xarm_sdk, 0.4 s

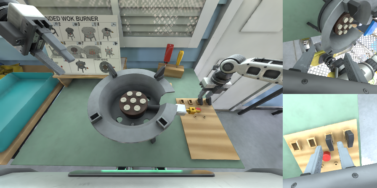R 431 -352 70, 0 0 -100, -1 -100 0, 32. L 349 225 334, -33 -59 -74, 0 -78 63, 62. Base. Head 0 52. Camera 115 0 496, 62 0 -79, 0 -100 0
right.set_servo_cartesian([431.3, -351.7, 70.4, -179.8, 0.0, -0.5])
right.set_gripper_position(250)
left.set_servo_cartesian([349.4, 225.1, 333.5, 139.6, 15.1, -12.3])
left.set_gripper_position(481)
base.move(0.0, 0.0, 0.0)
head.move(0.0, 52.0)

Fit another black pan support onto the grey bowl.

right.set_servo_cartesian([430.4, -350.7, 41.2, -179.8, 0.0, -0.5])
right.set_gripper_position(254)
base.move(0.0, 0.1, 0.0)
head.move(0.1, 51.9)
